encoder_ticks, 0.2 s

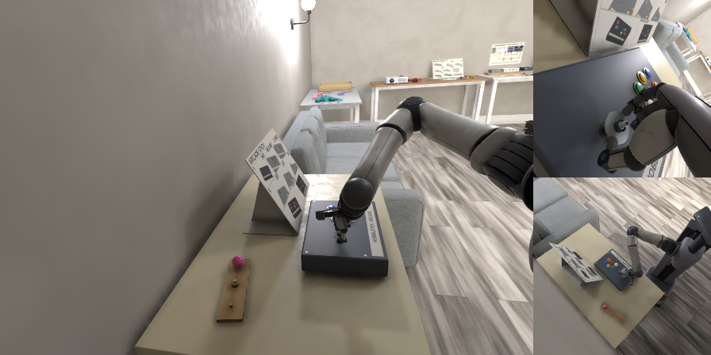R joints 136 68 25 127 65 94 -35, 379 -335 78, 3 -2 -100, 0 -100 2, 20, tips 13 16 91, 14 61 92, 5 37 57, -8 35 51. Torso joints 743. Base. Camera 542 379 553, 3 -93 -37, -100 0 -9
3595,2827,2333,3492,2789,3113,1649,20,13,16,91,14,61,92,5,37,57,-8,35,51,743,0,0,2048

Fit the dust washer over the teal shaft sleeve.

3587,2854,2308,3524,2709,3094,1708,17,13,18,90,14,58,91,5,37,57,-8,34,51,743,0,0,2048
